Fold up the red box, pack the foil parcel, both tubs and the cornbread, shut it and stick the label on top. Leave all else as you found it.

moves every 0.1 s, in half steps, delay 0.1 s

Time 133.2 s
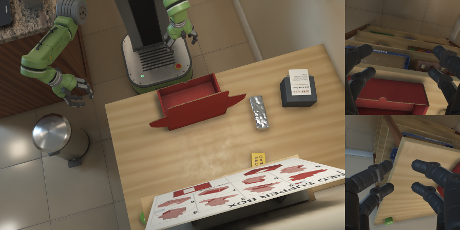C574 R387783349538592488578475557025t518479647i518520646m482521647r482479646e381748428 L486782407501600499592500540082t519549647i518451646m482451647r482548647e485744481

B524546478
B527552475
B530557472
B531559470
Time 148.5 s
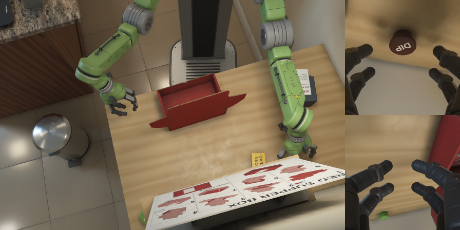C574 R432782337533592479590476535025t518479647i518520646m482521647r482479646e446749415 L593795286522590462586500550079t519547647i518453647m482452646r482548647e570739387

L518562474i500503500m500503500r500497500
L513544480t500495500i500508500m500508500r500492500
L510536487t500499500i500501500m500501500r500499500
L507524492i500499500m500499500
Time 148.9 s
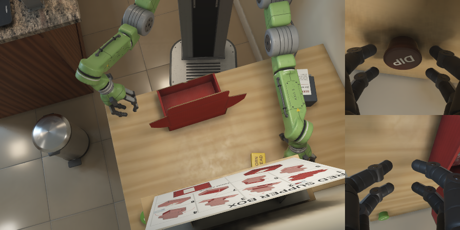C574 R433783337533592479590476535025t518479647i518520646m482521647r482479646e446749415 L597807279522590463586500551068t519543647i518459647m482458646r482542647e573735379

L503512500t500502500
hold
Li500498500
Li500498500
Lt500494500i500506500m500506500r500495500
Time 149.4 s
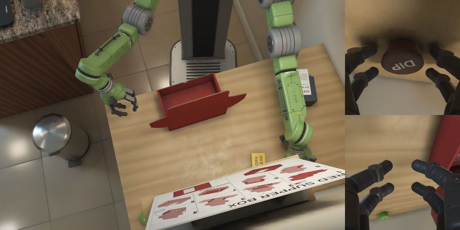C574 R432783337533592479590476535025t518479647i518520646m482521647r482479646e446749415 L598810278522590462586500551071t519544647i518457646m482456646r482544647e574732376

Lt500489500i500511500m500512500r500489500
Lt500488500i500512500m500512500r500488500
Lt500488500i500512500m500512500r500488500
Lt500488500i500512500m500512500r500488500
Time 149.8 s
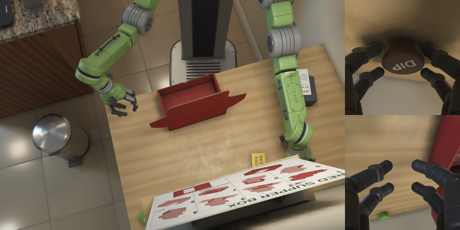C574 R432783337533592479590475535025t518479647i518520646m482521647r482479646e446749415 L598810278522590462586500550052t519534647i518465646m482466646r482534647e574732376

Lt500498500i500503500m500503500r500497500
Lt500496498i500508498m500506498r500494498
Lt500492497i500513497m500509497r500491497
L497482512t500490497i500514497m500511497r500489497e495520516
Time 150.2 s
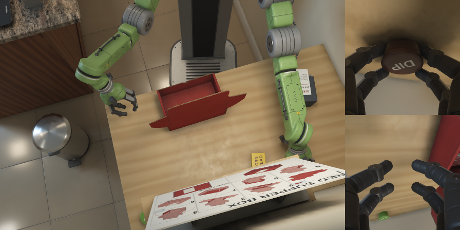C574 R432783337533592479590475535025t518479647i518520646m482521647r482479646e446749415 L598810278522590462586500550045t518530647i518469646m482473646r482527646e574732376

L488444527t500491498m500508498r500492498e488546541
L480410540
L475398554
L475406564500498500500
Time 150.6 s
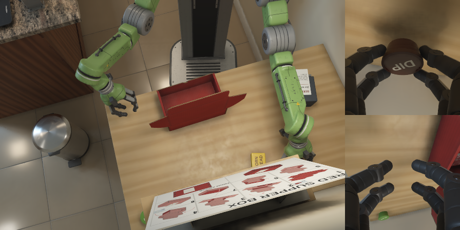C574 R433783337533592479590475535025t518479647i518520646m482521647r482479646e446748415 L595798284522590462586500550042t519529646i518471646m482475645r482525646e572740384

R500498503 L473426578500496500500
L473450590500494500500
L475474606503492500500
L475488616503490500500
